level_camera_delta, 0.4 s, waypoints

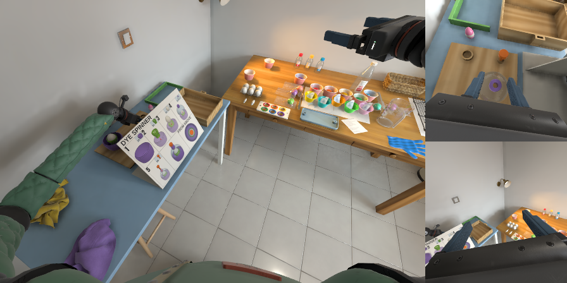R 341 162 498, -32 16 93, 93 -14 35, 110. L -401 691 738, 32 76 56, 87 0 -49, 50. Base. Head 0 50. Camera 803, 0 77 64, 100 0 0

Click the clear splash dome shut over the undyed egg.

R500500500500500500500 L501534494 B500500500
